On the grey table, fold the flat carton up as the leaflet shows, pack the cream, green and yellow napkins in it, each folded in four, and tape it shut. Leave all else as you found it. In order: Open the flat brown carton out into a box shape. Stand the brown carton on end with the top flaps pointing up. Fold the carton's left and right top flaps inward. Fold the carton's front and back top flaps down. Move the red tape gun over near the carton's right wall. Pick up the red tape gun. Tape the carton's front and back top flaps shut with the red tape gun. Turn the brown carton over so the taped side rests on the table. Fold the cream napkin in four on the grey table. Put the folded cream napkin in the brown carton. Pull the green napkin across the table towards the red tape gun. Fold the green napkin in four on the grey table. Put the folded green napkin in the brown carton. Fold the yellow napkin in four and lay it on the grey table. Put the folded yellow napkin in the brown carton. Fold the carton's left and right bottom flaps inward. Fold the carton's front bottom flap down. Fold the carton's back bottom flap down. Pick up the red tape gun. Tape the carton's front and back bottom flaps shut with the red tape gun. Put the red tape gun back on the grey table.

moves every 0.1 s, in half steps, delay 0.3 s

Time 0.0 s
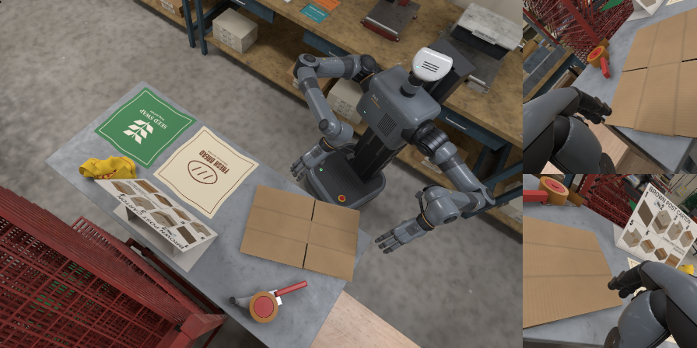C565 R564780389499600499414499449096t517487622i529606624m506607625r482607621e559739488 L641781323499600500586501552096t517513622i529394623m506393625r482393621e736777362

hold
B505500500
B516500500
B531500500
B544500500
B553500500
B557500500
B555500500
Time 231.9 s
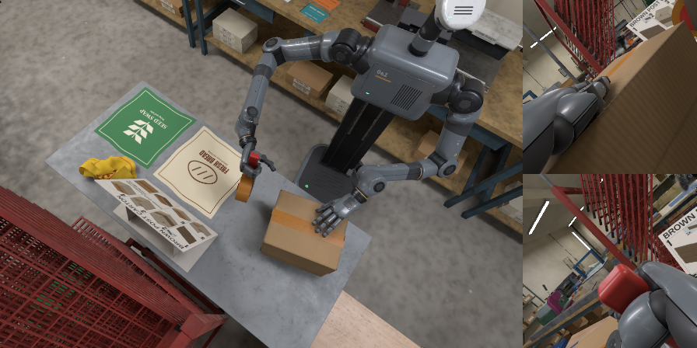C565 R518746367575515436436492423012t518506622i524535575m506533575r488528572e527731500 L581782339471592475570539560028t558397573i533357596m506348599r478356597e697763393

R524526531498482530500 Lm499504505
R524530531498482530500 Li499505506
R523532530498482530500 Lm499504505
R521536529498482530500e506500512 Lm499505506
R520536528497484532500e505498513 Lm499505507
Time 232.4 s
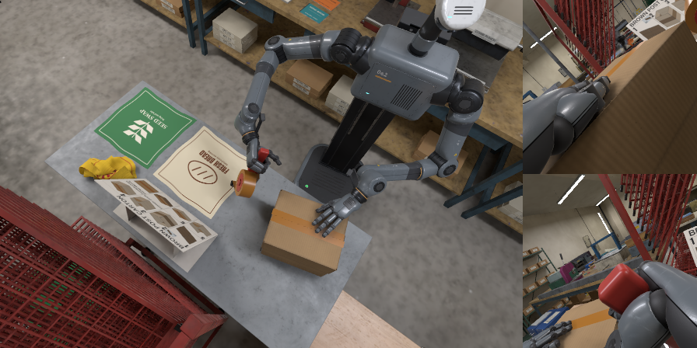C565 R525754377579536450455478413012t518506622i524535575m506533575r488528572e530732504 L581782339470592475570539560028t558397573i533357596m506347600r478356597e697763393

R520540528494484533500e510502514 Li499506506m499504506
R521542529494484533500e513506514 Lm499505506
R520546531494484533500e513508514 Lm499504505
R520546528493484532500
R521550529493482532500 Li499505506
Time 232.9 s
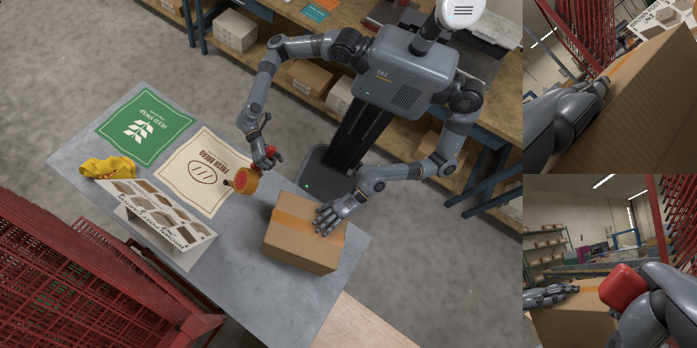C565 R531765385573556460476466409012t518506622i524534575m506533575r488528572e533734507 L581782339470592475570539560028t558397573i533358596m506347601r478356597e697763393

R523552530493484532500 Li499505506
R523554530493484532500 Li499505506
R526554530491482530500 Li499505506
R527554531490482532500e519508515
R530556530488482531500e519506518
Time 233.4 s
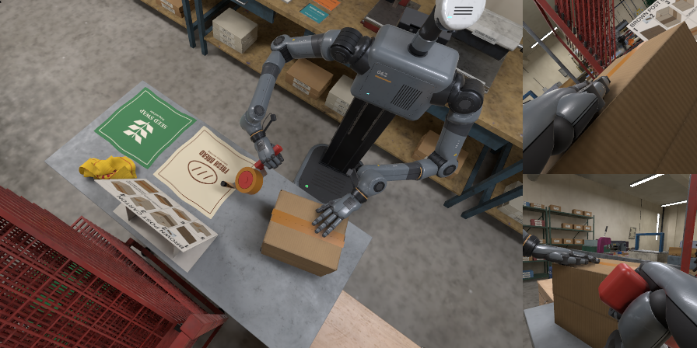C565 R536780394562571466501457410012t518506622i524534575m506533575r488528573e537738511 L581782339470592475570539560028t558397573i533357597m506347601r478356597e697763393

R533558530488482531500 Li499506506m499504504
R536560532490482529500 Li499507507
R539558532488482528500 Li499506506
R542556531486480527500 Li499505505
R547554530486480527500 Li499505505
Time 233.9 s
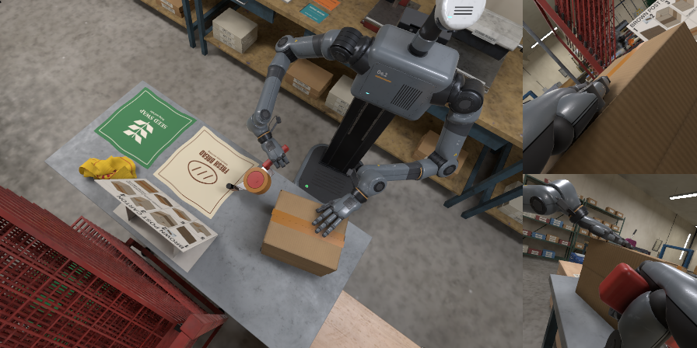C565 R545797403548582468527452417012t518506622i524534575m506533575r488528573e543741515 L581782339470592475570539560028t558397573i533357597m506347601r478356597e697763393

R550552530486480527500 Li499505505
R545544526487482523500e521504515 Li499505505m499504504
R537536521488486518500e518502512 Li499505505m499504504
R526526515493490514500 Lm499504504
R519518511495494511500 Li499506506m499504504
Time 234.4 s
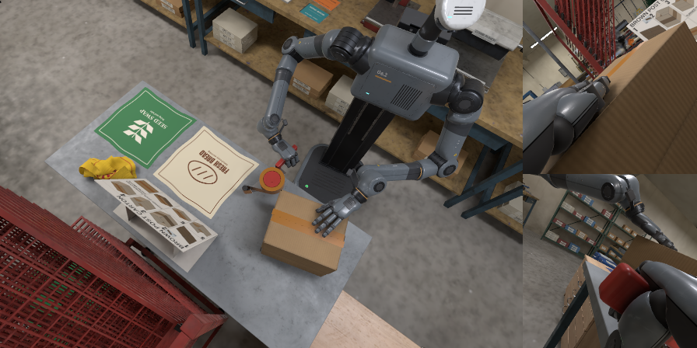C565 R557811411536587466552451430012t518506622i524534575m506533575r488528573e550745518 L581782339470592475570539560028t558397573i533357596m506347601r478356597e697763393

R511508505 Li499506506m499504504
Li499506507m499504505
R498498499497500505500 Li499505506m499505505
Li499505506m499505505
R498498499497500505500 Lm499504505
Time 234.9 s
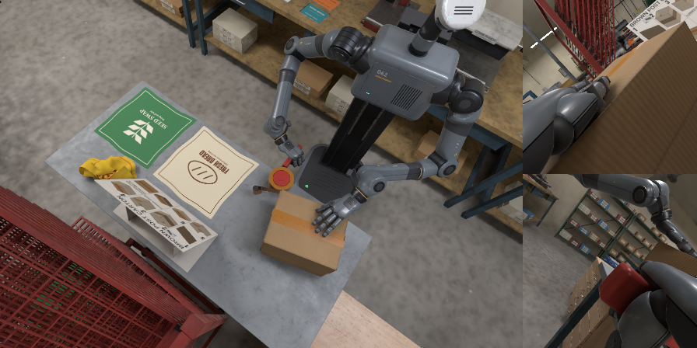C565 R561816414532588464558452434012t518506622i524534575m506533575r488528573e553745519 L581782339470592475570539560028t558397573i533357596m506347601r478356597e697763393

Lm499504505
Li499506506m499505505
R500502500 Li499506506m499504505
R500508500 Lm499504505
R499510497 Li499505506m499504505
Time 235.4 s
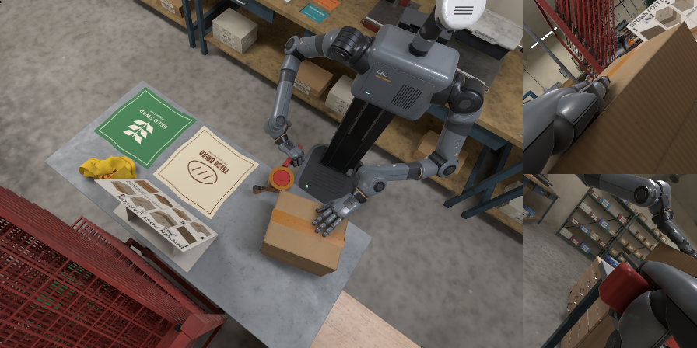C565 R561816414530588464559453435012t518506622i524534575m506533575r488528573e553745520 L581782339470592475570539560028t558397573i533357596m506347601r478356597e697763393

R498510499 Li499505506m499503504
R498510499 Li499505506m499503503
R498510499497500505500 Lm499503503
R498508499 Li499505505m499505505
R498508499 Lm499504503
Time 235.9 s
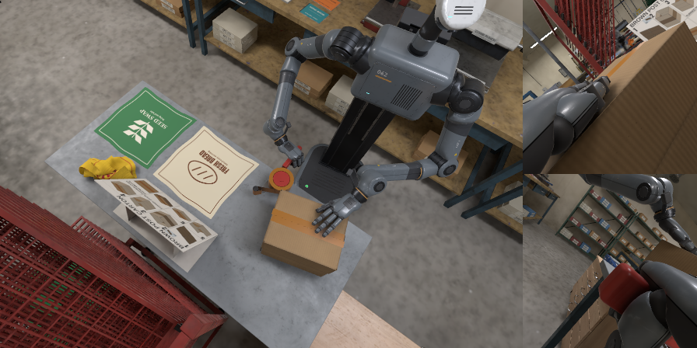C565 R561819414530588464559453435012t518506622i524534575m506533575r488528573e553746518 L581782340470592475570539560028t558397573i533357596m506346601r478356597e697763393

R498510499 Li499504504m499503503
R498510499 Li499504504m499503502
R498510499 Li499504504m499503502
R498510499 Li499504504m499503502
R498510499 Li499504504m499503501
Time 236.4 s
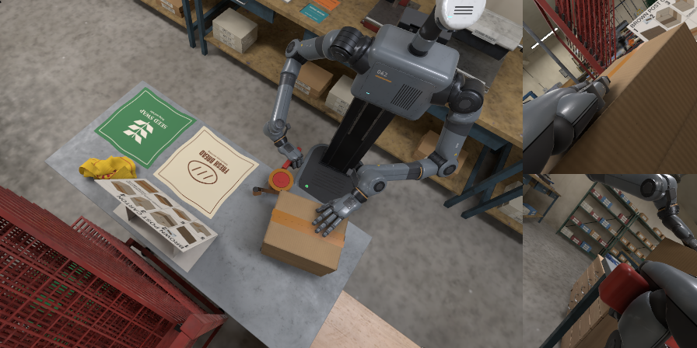C565 R561822414529588463560453435012t518506622i524534575m506533575r488528573e554748517 L581782339470592474570539560027t558397573i533358597m506348602r478356597e697763393

R498510499 Lm499502501
R498510499 Lm499501499
R499508497 Li499504504m499500498
R500508500 Li499504504m499500498
R500510500 Li499504505m499499497
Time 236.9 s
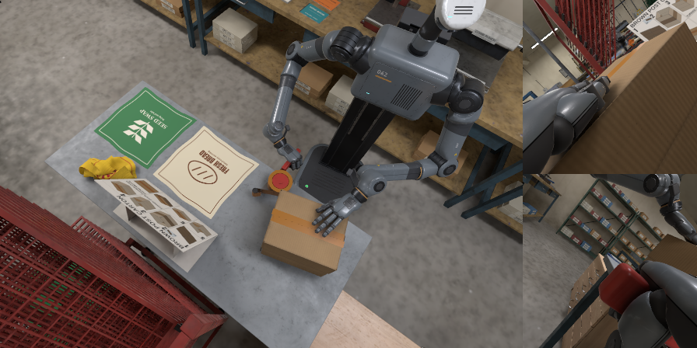C565 R560825413529588463560453435012t518506622i524534575m506533575r488528573e555749516 L581782339470592474570539560028t558397573i533358597m506347602r478356597e697763393

R498510499 Lm499499496
R498510499 Li499504505m499499496
R497508501 Li499505505m499498494
R498506499 Lm499498494
R498502499 Li499505506m499498495
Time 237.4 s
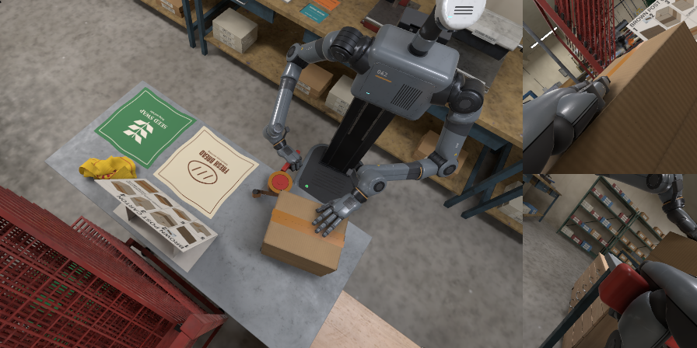C565 R560828413529588463560453435012t518506622i524534575m506533575r488528573e555751515 L581782340471592475570539560029t558397573i533357596m506346600r478356597e697763393

R500500500500500500500 Li499506507m500502503
Li499506507m500503506
Li499506507
R498502499501500498500i500500498m500500498r500501498 Li499506507m500502503
R498504499i500500499m500500499r500500499 Li499506507
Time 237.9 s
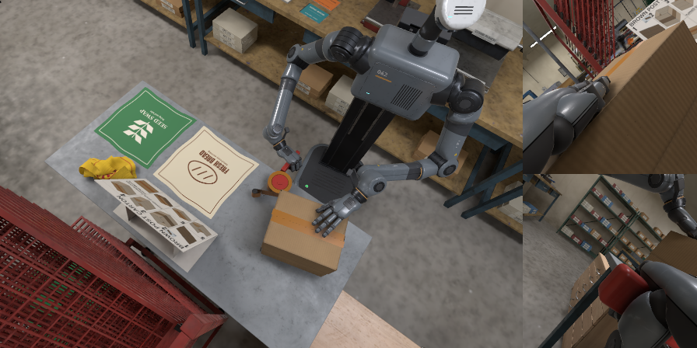C565 R560829413529588463560453435012t518506622i524534575m506533575r488528573e556751514 L581783340471592475570538560030t558397573i533356595m506345598r478355596e697763393

Rt500499500i500501500m500501500r500501500 Li499507507m500502503
R498506499t500498500i500501500m500501500r500501501
Rt500497500i500501500m500502500r500502501 Li499507507m500503504r500501502
Rt500497500i500502500m500502500r500502501
Rt500493501i500511526m500513523r499514524 Li499506507m500502502r500501501
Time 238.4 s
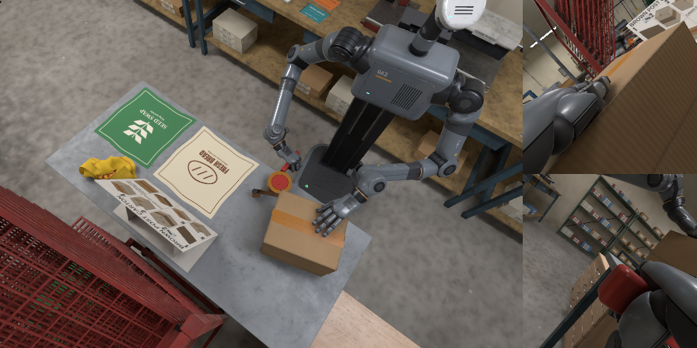C565 R560829413530588463560453435013t518505622i524535576m506534576r488528574e556751514 L581782340471592475570539560029t558397573i533357596m506346600r478355597e697763393

Rt500488501i502539545m500539542r497539541 Li499506507m500502502
Rt500483498i504556542m500559541r495559541 Li499507507m500502503
Rt500486497i504550523m500552524r496554523 Lm500503503
Rt500491496i503529505m500526506r498528507 Li499506506
Rt500496498m500513501r499516500 Li499506506m500501501r500500499
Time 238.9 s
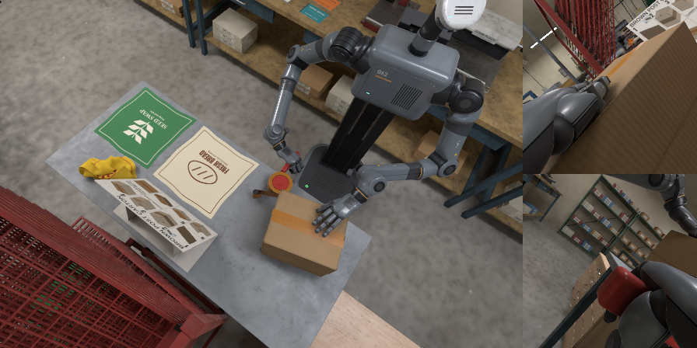C565 R560829413529588463560453435062t517490622i526569621m506568618r486564615e555751514 L581782339471592475570539560028t558397573i533357597m506346601r478356598e697763393

Rt500500499i501505498m500507500r499509499 Li499505506m500502502r500500498
Rt501503501i501506498r499508499 Li499505506r500500498
Rt501505502m500503500 Li499505506r500499498
Rt501507503r500502500 Li499505505r500499497
Rt501507502 Li499505505r500499496
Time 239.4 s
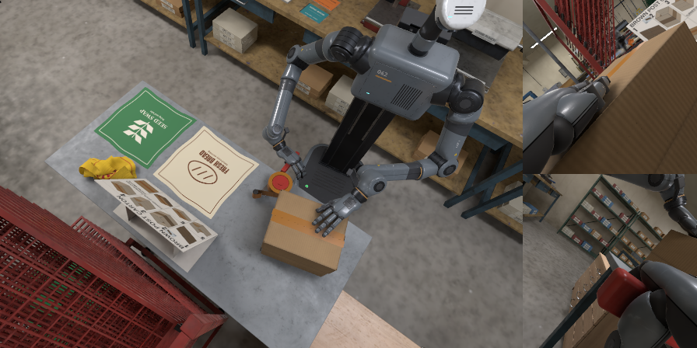C565 R560830413530588463560453435096t517483619i528596626m506601624r483600621e555752514 L581782340471592475570539560028t558397573i533358597m506347601r478357599e697763393

R501498503t501507502 L502510501r500498495
R499480504t500505502 L502492501i499505506r500498494
R495460507t500502501 L502474501i499505506r500499498
R494436508t499496499e484466530 L500458500i499504504m500502503r500501503
R494420508t499494499 L500452500500502500500i499500500m500499499
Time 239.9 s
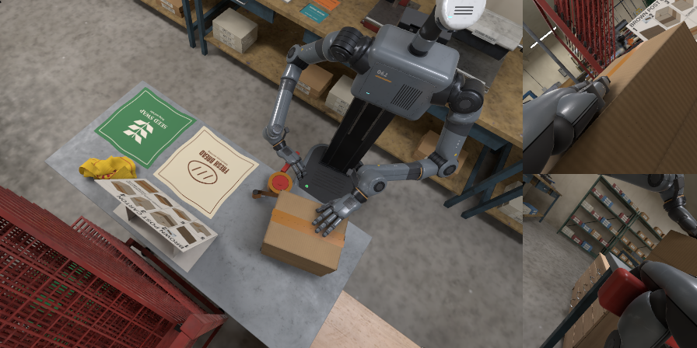C565 R560828414530588464560453435091t518493623i528597626m506602624r482602621e555751515 L581781340471593476570538560027t558397573i533358598m506348602r478355594e697763393

R494414505 L502462494496508502500i500496496m500498498r500502504
R492414504 L503474485491512503500i501496495r500500501
R493416503 L501484474488516506500i500497496
R493416500t500501500 L502492462487518508500
R489420498t500503501e483462515 L504494452484520509500
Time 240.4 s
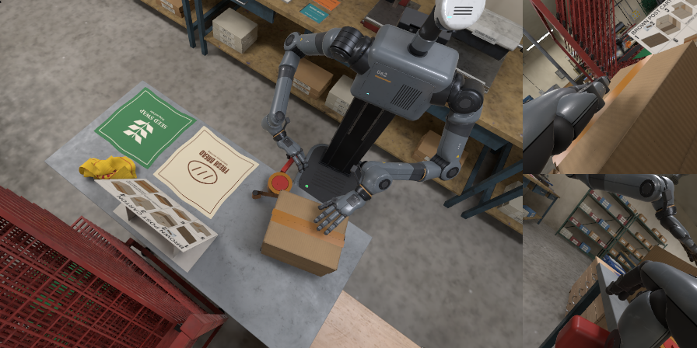C565 R558807415529588463559453435096t517487622i528597626m506602624r482602621e551740524 L581772338470592474573540555027t558397573i533359599m506347602r478356597e698760388

R487428494t500504501 L506490449483522510500
R482448488499496497500 L511488452483524510500
R476468479499494497500 L515490457483526510500
R467482470498494499500 L517490461482526512500
R463486462498494499500 L519490462482524512500
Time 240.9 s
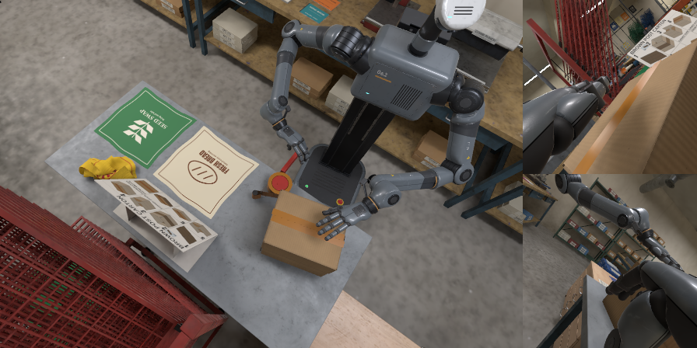C565 R555787414530588464560453435093t517491623i528597626m506602624r482602621e547732527 L582769326457585469579552533028t558397573i533357596m506347602r478355597e705752380

R463484462499494497500 L522494469483524510500
R465482463501494498500 L524498473483524510500
R465482466500494500500 L527502475483526510500
R465482466498494499500e471504458 L528502478485526511500
R465482466498494499500e471502458 L528502478485524511500
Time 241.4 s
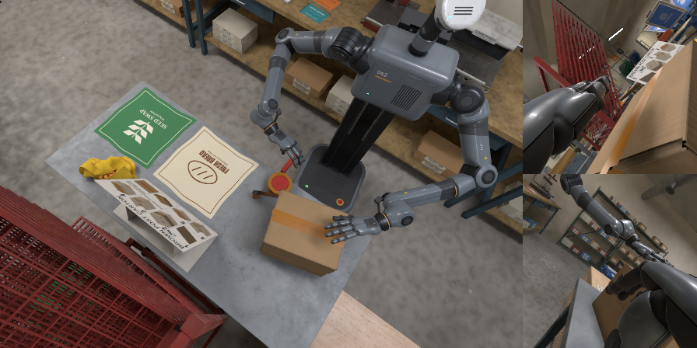C565 R546782405534587465563451439092t517492623i528597626m506602624r482602621e540735516 L587766317442574467578563505028t558397573i533357596m506347601r478355597e714738370

R463480465498494499500 L527504482485526511500
R465480466499494497500 L529508486485526511500
R466480465501494498500 L530512492485526511500
R465480463500492500500 L534518497485526511500
R463480465498492499500 L534518499484526513500
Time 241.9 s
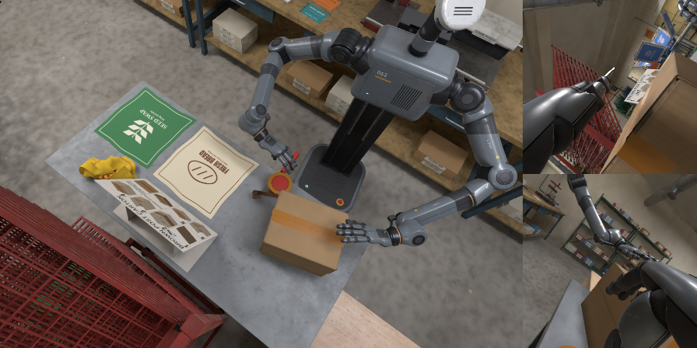C565 R536777396537586466565450443092t517492623i528597626m506602624r482602621e532737504 L594767312427563472568569477028t558397573i533357596m506347601r478355597e716725363

R463480465498494499500 L537522503485526514500
R463480462498494499500 L537522506486526513500
R463480462500494500500 L538522512486526513500
R460480463501494498500 L540522513486526513500
R461480461499494497500 L545524516488526514500
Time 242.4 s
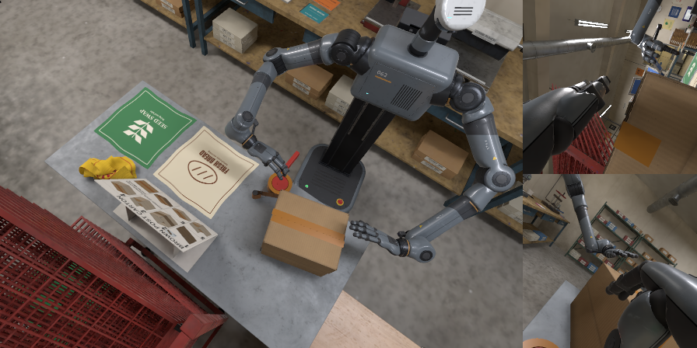C565 R527772386541586468568449448092t517492623i528598626m506602624r482602621e527737489 L604772312415550483551571452028t558397573i533357596m506347601r478355597e712726362

R463478462498494499500e484482438 L546520517490526515500
R468482468500494500500 L542516517491522513500
R475486476500496500500 L533512515493518510500
R483490483500496500500 L525510513495512507500
R488492489 L515506510498508503500
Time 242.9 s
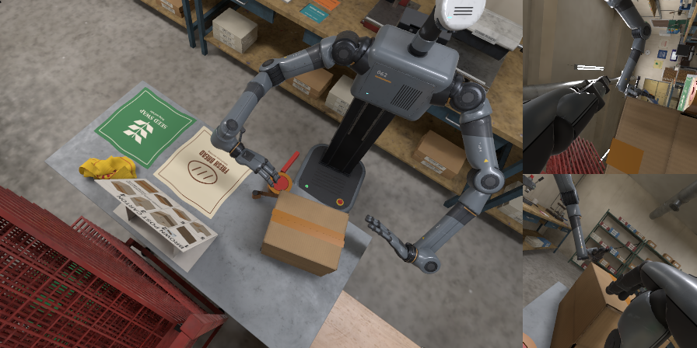C565 R517766376544585471570447452092t517492623i528598626m506602624r482602621e524735475 L614777316408539497531570435028t558397573i533357596m506347601r478355597e707730362

R493496495 L508504506499504502500
hold
R500500500
hold
hold
